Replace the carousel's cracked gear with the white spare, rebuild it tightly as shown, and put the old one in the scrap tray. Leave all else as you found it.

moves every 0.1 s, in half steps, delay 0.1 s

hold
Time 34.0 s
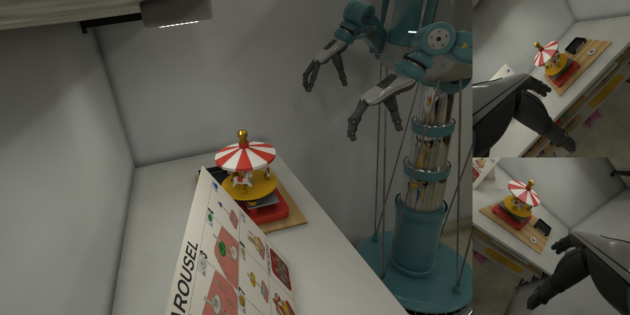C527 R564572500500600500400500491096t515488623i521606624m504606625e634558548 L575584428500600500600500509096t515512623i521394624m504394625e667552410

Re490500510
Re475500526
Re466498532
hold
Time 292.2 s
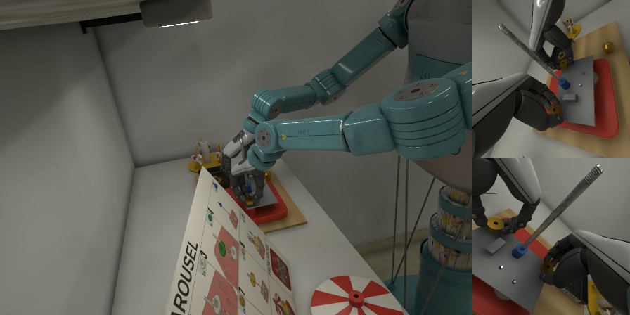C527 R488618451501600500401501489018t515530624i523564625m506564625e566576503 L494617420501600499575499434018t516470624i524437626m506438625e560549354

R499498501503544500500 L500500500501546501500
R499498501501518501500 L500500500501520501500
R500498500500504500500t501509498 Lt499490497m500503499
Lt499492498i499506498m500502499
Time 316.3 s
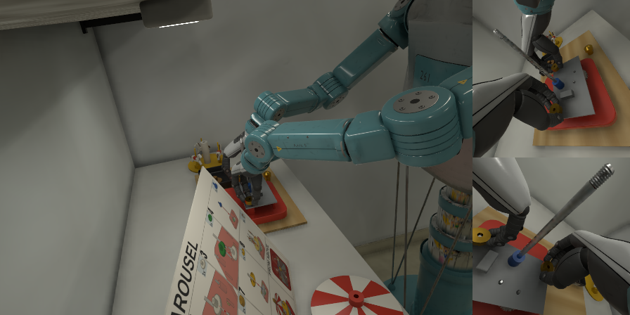C527 R488618451501600499401501514018t515530624i524563625m506564625e566577498 L494618420500600500556499417017t516469624i524437625m506437625e561553358

hold
hold
Rt501508498i500497499m500496498 Lt499490497i499505499m500503499
R500500500500494500500t500503500i500499500m500499500 L501498501499494499500t500497500i500502500m500501500
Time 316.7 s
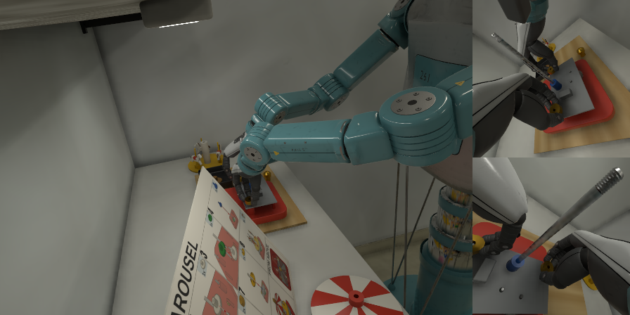C527 R488618451500600500402500521018t515530624i524563625m506564625e566577496 L494618420500600500550500413017t517470625i524437625m506437625e561554359

R500500500500472500500t500499500i500501500m500501500 L500500500499472499500t500501500i500499500m500499500
R500500500499446499500t500499500i500502500 L500500500500446500500t500501500i500499500m500499500
R501500501499434499500t500499500i500502500m500502500 L501500501500434500500t501501500i500498500m500498500
R499500501500428500500t499498500i500503500m500503500 L501500501500428500500t501502500i500497500m500497500
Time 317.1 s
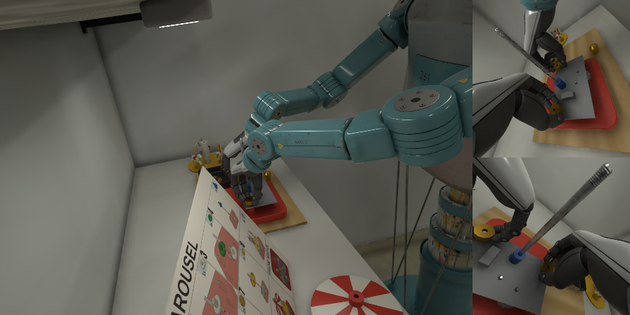C527 R488618451500600500400500501021t516528624i524564625m506565625e566577501 L494618420500600500566499425021t516472625i525436626m506436625e561552356

R500500500500422500500t500496500i500504500m500504500 L501502501500422500500t501505500i500495500m500495500
R500500500499418499500t500497500m500504500 L500500500501418501500t500505500m500495500
R500500500499412499500 L499498501501412501500t499503499i499497500m500497500e498510542
R500500500499408499500t500499500i500501500 L497500500500408500500
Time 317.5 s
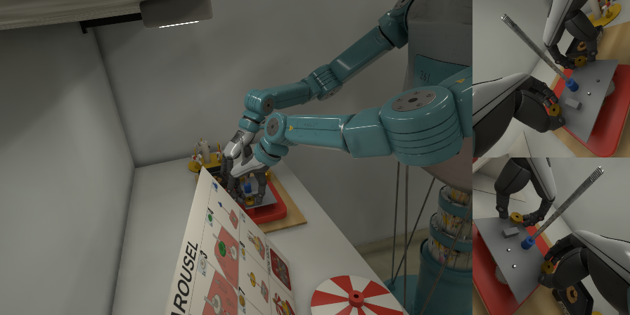C527 R488618451501600501419501442029t515525624i524569625m506569625e565573509 L494618421500600500598500478031t516476625i525431626m506431625e561553357

R499498501499408499500 L500500500500408500500
R500498500499410499500 L501502499499410499500
R499498499499416501500 L501502499499414499500
R500498497499442501500 L503502500499442499500
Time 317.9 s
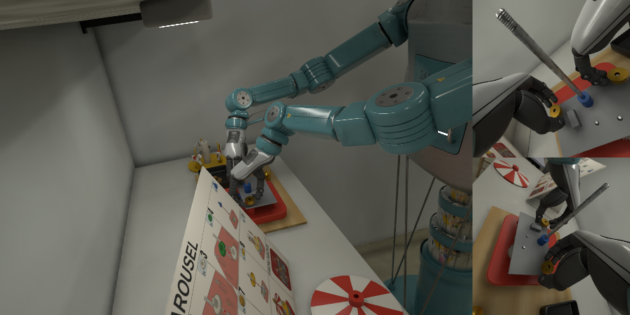C527 R488618451501600501464501407030t515524624i524569625m506570625e558565504 L494618421500600501594500535032t516477624i524430626m506430625e561555371

L503502500497476500500
hold
hold
R499502501500500500500
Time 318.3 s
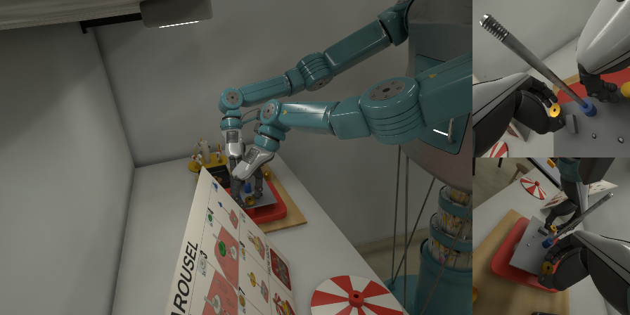C527 R488618451500600500489500401030t515524624i524569625m506570625e554560497 L494618420500600500581500558032t516477624i524430626m506430625e562555381

hold
R500500500t500505500i500496500m500495500 Lt499496500i500505500m500504500
R500498500t500511500i500491500m500490500 Lt499491500i500511500m500510500
Rt500512500i500489500m500488500 L499498501t500489500i500512500m500512500
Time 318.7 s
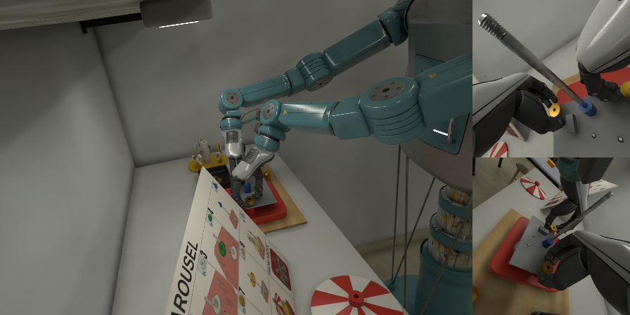C527 R488618451500600500489500401026t515526624i524567625m506567625e554560497 L494618420500600500581500558028t515475624i524433626m506432625e562555381

R499500501500502500500t500502499i500501500m500500499 Lt500490500i500506500m500505500
R499502501500514500500t500505497i499502499m500500498 L500500503501514499500t501499499i499503499m500500499e496494482
R500502503500546500500t501510496i499500498m500498497 L501500501501546499500t501494498i499504498m500502498
R501500499500572500500i499497499 L500500500500572500500t502491496i499506497m500505497
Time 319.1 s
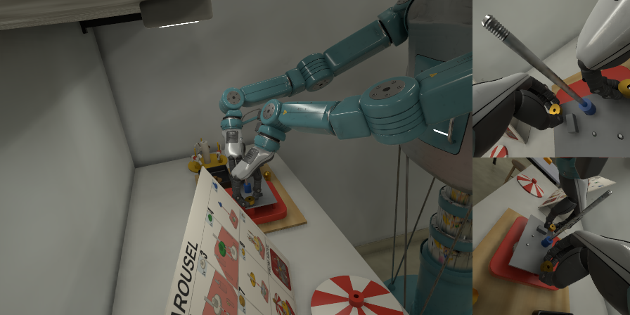C527 R488618451500600501481501402020t515530624i524565625m507565625e555561498 L494618421500600500586500551019t515471625i524437626m506437626e562554380

R501500499500586500500t501509498i499495499m499494498e544548549 L500500500501586501500t501489497i499507498
R501498499500594500500 L501500501501594501500m500505498
R500498500499596501500t501509498 L501498501501594499500e501484431
R499498499499588501500 L501500501501588499500e497474452
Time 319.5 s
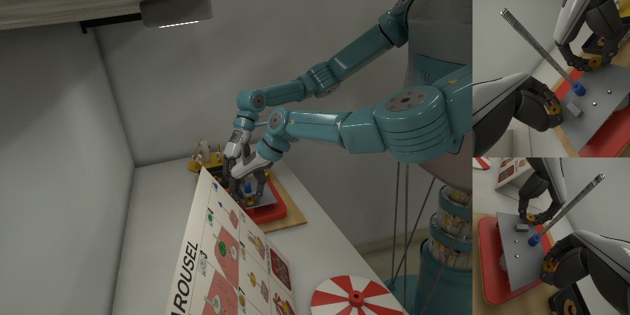C527 R488618451501600501426501433019t515531624i524564625m506564625e563570508 L494618421500600500599500490017t515470624i524438626m506438625e561554362

R500498500499582501500t501510497i500495499 L501500501501582499500
R499498499499578501500 L500500500500576500500
R499498501500572500500 L500500500500572500500
R499500501500568500500 L500500500500568500500
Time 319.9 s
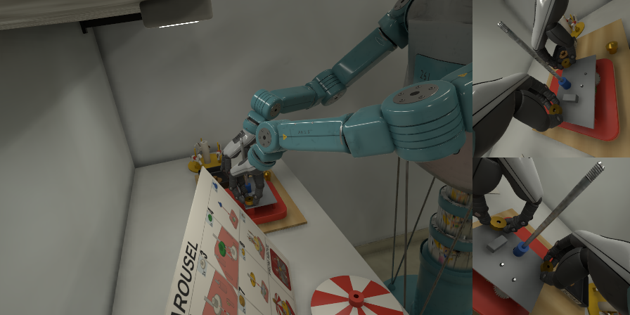C527 R488618451500600500401500485018t514530624i524563625m506563625e567576505 L494618421500600500577499437017t515470624i524438626m506438625e560550355

R499500501500564500500 L500500500500562500500
R499498501501540501500 L500498500500540500500
R499498501503516500500 L501500501500516500500
Rt503511497
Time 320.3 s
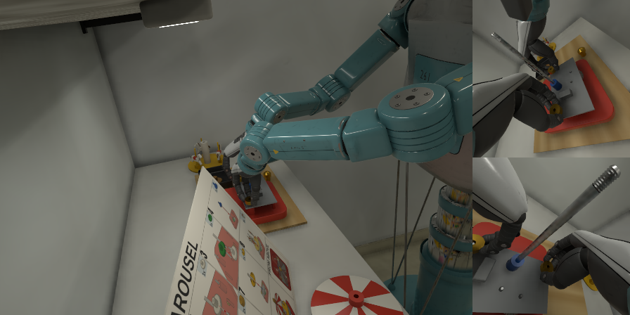C527 R488618451500600500402500521018t514530624i524563625m506563624e567578496 L494618421500600500550500413017t515470624i524438626m506438625e561552359

hold
hold
hold
R497498500500498500500t501506499i499498500m500498500 Lt500495499i499503499m500502499
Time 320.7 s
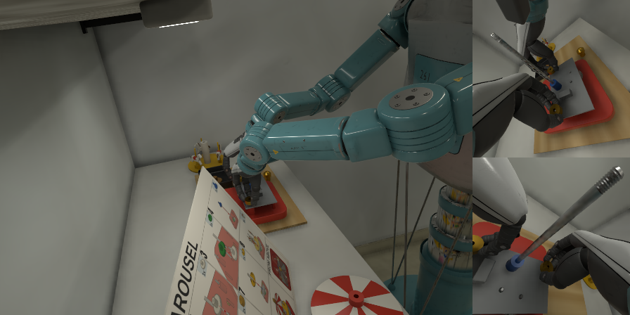C527 R488618451500600500402500522018t515530624i524563625m506563624e567578495 L494618421500600500550500413017t515470624i524438626m506438625e561552359

R497500500500494500500t499500500i500499500m500501500 L500498500500496500500t501500500i500499500m500501500
R499500501500470500500t500499500i500501500 L500500500500472500500t500501500m500499500
R500500500500446500500t500499500i500502500m500502500 L500500500500448500500t500501500i500498500m500498500
R501500501499434499500t500499500i500503500m500502500 L503500500500436500500t500502500i500498500m500497500e503498475
